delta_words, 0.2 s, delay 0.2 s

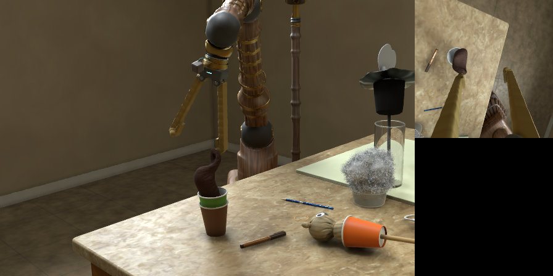R -44 428 1568, -25 96 7, -86 -26 43, 127. Camera 669, -1 26 97, 100 4 0

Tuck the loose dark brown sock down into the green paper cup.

R near 2 tipaway 0 close 1
